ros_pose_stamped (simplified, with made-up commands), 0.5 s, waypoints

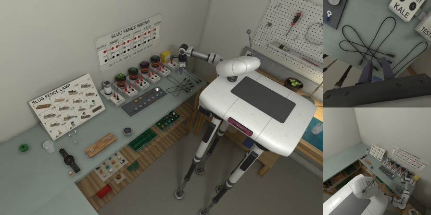R 662 -263 988, -5 -5 -100, 68 -73 1, 24. Base. Camera -95 968 2166, 39 -53 -76, -74 -67 9
pose: {position: {x: 0.6616, y: -0.2631, z: 0.9882}, orientation: {x: 0.931, y: 0.364, z: -0.033, w: 0.016}}
gripper: {position: 0.0243}
base: {forward: 0.0000, left: 0.0000, turn_left: 0.000}

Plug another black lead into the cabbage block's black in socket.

pose: {position: {x: 0.6021, y: -0.3180, z: 0.9520}, orientation: {x: 0.852, y: 0.477, z: -0.189, w: 0.107}}
base: {forward: 0.0000, left: -0.0001, turn_left: 0.000}
